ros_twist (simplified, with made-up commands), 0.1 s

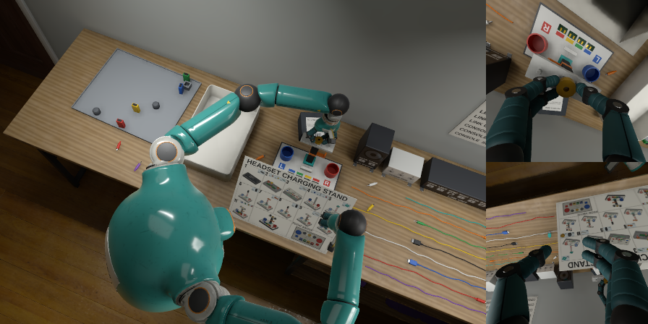R 498 -139 329, 19 16 -97, -67 74 -1, 47, tips 0 -33 146, 12 31 146, -12 31 146. L 613 211 230, -4 -1 -100, -97 24 3, 24, tips 0 22 146, 12 -19 146, -12 -19 146. Base. Camera 55 -317 1492, 18 38 -91, 95 -32 6

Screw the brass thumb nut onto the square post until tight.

right_twist: {linear: {x: 0.000, y: 0.000, z: 0.000}, angular: {x: 0.00, y: 0.00, z: 0.00}}
right_gripper: {position: 0.047}
right_thumb: {thumb_x: 0.000, thumb_y: 0.000, thumb_z: 0.000}
right_index: {index_x: 0.000, index_y: 0.000, index_z: 0.000}
right_middle: {middle_x: 0.000, middle_y: 0.000, middle_z: 0.000}
left_twist: {linear: {x: 0.000, y: 0.000, z: 0.000}, angular: {x: 0.07, y: -0.01, z: 1.93}}
left_gripper: {position: 0.029}
left_thumb: {thumb_x: 0.000, thumb_y: 0.013, thumb_z: 0.001}
left_index: {index_x: 0.000, index_y: -0.012, index_z: 0.001}
left_middle: {middle_x: 0.000, middle_y: -0.013, middle_z: 0.000}
cmd_vel: {linear: {x: 0.000, y: 0.000}, angular: {z: 0.00}}
